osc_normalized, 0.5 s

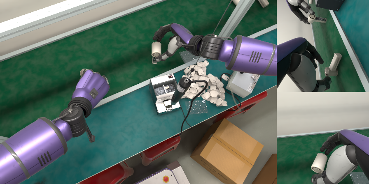R 946 -338 140, 25 52 -82, 90 -43 0, 104, tips 26 16 218, 42 147 219, 11 147 219, -18 70 115, -37 69 104. L 901 90 128, 63 24 -74, -35 94 1, 38, tips 26 -37 209, 26 -126 210, 11 -76 130, -17 -70 116, -37 -69 104. Camera 446 19 1056, 32 -15 -94, -43 -90 0

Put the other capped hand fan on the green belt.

[-0.123, -0.140, 0.362, 0.000, 0.000, 0.000, -0.24, 0.000, 0.000, 0.000, 0.000, 0.000, 0.000, 0.000, 0.000, 0.000, 0.000, 0.000, 0.000, 0.000, 0.000, 0.000, 0.000, 0.000, 0.000, 0.000, 0.000, 0.000, 0.56, 0.000, 0.000, 0.000, 0.000, 0.000, 0.000, 0.000, 0.000, 0.000, 0.000, 0.000, 0.000, 0.000, 0.000, 0.000]
